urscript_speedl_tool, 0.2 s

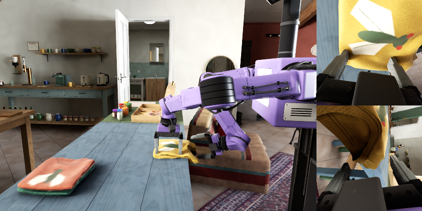R 193 399 994, -85 31 43, -28 -95 14, 94. L 47 374 887, 0 100 1, 100 0 -9, 94. Base. Camera 1197, 0 19 98, 100 0 0

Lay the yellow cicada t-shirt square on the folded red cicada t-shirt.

speedl(in_tool([0.003, 0.016, 0.054, 0.00, 0.00, 0.00]), a=5) # right
rq_move(0) # right
speedl(in_tool([0.000, 0.000, 0.000, 0.00, 0.00, 0.00]), a=5) # left
rq_move(1) # left
set_base([0.000, 0.000, 0.00])
